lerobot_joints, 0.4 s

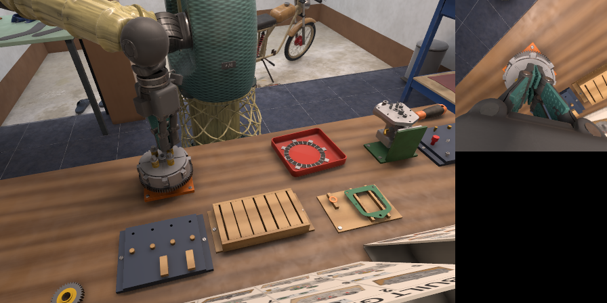R joints 137 49 48 104 -63 -81 102, 709 -304 112, 0 0 -100, 87 50 0, 0. Torso joints 457. Base. Camera 1266 -307 529, -73 19 -65, 29 96 -4
{"j1.pos": 137.1, "j2.pos": 49.4, "j3.pos": 48.4, "j4.pos": 104.5, "j5.pos": -62.7, "j6.pos": -81.0, "j7.pos": 102.0, "grip.pos": 0, "t1.pos": 457.2, "forward.pos": 0.0, "left.pos": 0.0, "turn_left.pos": 0.0}

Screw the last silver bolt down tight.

{"j1.pos": 141.6, "j2.pos": 46.6, "j3.pos": 41.5, "j4.pos": 104.5, "j5.pos": -59.0, "j6.pos": -76.9, "j7.pos": 148.5, "grip.pos": 0, "t1.pos": 457.0, "forward.pos": 0.0, "left.pos": 0.0, "turn_left.pos": 0.0}
